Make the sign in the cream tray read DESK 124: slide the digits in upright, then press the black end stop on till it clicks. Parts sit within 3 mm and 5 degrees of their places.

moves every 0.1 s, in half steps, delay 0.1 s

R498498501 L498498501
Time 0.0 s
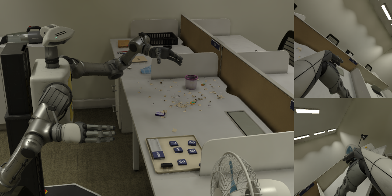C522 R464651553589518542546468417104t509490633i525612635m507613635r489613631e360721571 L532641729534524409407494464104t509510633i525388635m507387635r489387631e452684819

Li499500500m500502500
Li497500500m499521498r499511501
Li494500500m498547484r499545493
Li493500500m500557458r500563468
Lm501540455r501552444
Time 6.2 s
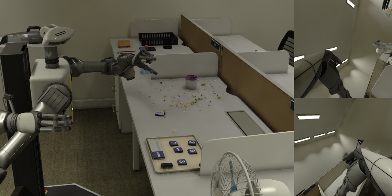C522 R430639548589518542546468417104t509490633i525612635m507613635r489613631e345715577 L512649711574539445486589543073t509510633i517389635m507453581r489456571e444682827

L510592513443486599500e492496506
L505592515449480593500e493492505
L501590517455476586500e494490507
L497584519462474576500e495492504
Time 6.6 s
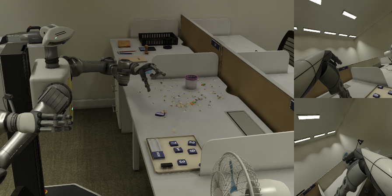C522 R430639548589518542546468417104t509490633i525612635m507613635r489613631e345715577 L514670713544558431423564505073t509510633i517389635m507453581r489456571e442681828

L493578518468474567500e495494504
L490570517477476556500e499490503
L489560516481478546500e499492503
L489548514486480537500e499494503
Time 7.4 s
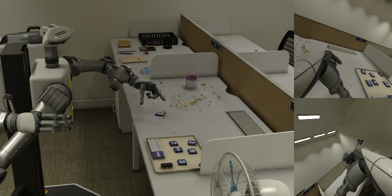C522 R430639548589518542546468417104t509490633i525612635m507613635r489613631e345715577 L511694718526558423405501468073t509510633i517389635m507453581r489456571e440680830

hold
hold
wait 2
L496496502
hold
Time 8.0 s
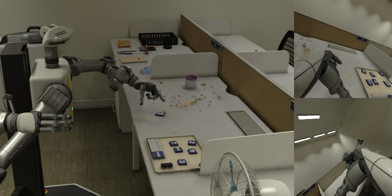C522 R430639548589518542546468417104t509490633i525612635m507613635r489613631e345715577 L510694718526558423405500469073t509510633i517389635m507453581r489456571e440680830

hold
hold
B500498500
B500488498
B501473494
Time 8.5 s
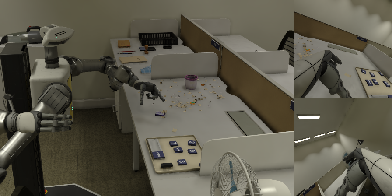C522 R429638547589518542545468417104t509490633i525612635m507613635r489613631e345715575 L510694717526558422405500469073t509510633i517389635m507453581r489456571e441680828

L499498494 B501459491
B501449490
B500444489
B500444489
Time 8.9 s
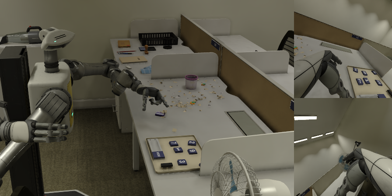C522 R429639524590518539543469415104t509490633i525612635m507613635r489613631e346715556 L515694692523558422404500472073t509510633i517389635m507453581r489456571e448680806

B501450490
B501460492
B500474495
hold
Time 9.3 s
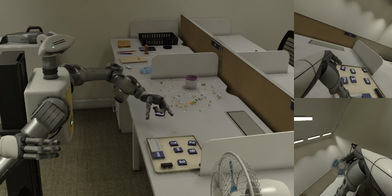C522 R429639505591518537541469414104t509490633i525612635m507613635r489613631e346715540 L518694671521558422403500474073t509510633i517389635m507453581r489456571e454680787

L496498506500500500500
hold
L499498498
hold
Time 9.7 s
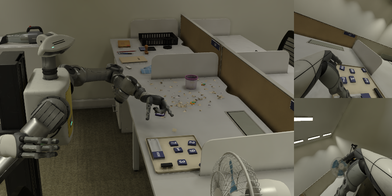C522 R428638506591518537541468414104t509490633i525612635m507613635r489613631e346715540 L518694672521558422403500474073t509510633i517389635m507453581r489456571e454680787

hold
hold
L498500501t500498501i499501500
L504502495505502502500t501494501i500504501
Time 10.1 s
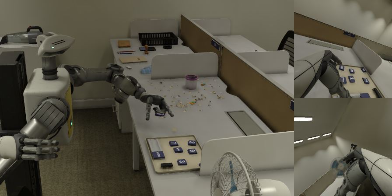C522 R428639505591518537541468414104t509490633i525612635m507613635r489613631e346715539 L518694671521558422403500474072t509510633i517390635m507453581r489456571e455680786

L511506490513506503500t502491501i500506501
L520514481521510505500t502490500i500507499
L527520473526512507500i500504499
L528522468530512507500i500503498
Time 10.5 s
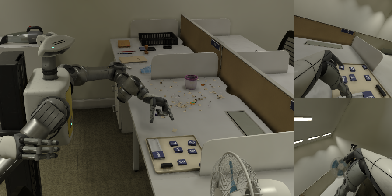C522 R428639506591518537541468414104t509490633i525612635m507613635r489613631e346715540 L522698667514569429402500480054t511498635i516401636m507453581r489456571e462674782

L528522468532514506500t501498499i500504499
L530522467534514505500t501495500i500508496
L531522468533514503500t502491496i500510493e555452445
L530522467533514503500t503490493i500510490e551452442
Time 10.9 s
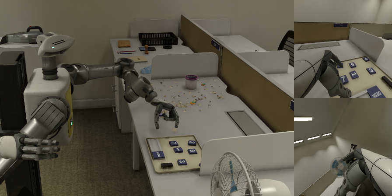C522 R428639505591518537541469414104t509490633i525612635m507613635r489613631e346715540 L529704660505585447400500491044t512492633i517411632m507453581r489456571e474665770

L531522468533514503500t503490490i500509492e550456436
L530522467532512502500t502491492i500509495
L528522468533512499500t502490495i500503498
L528522468533514499500i500503500
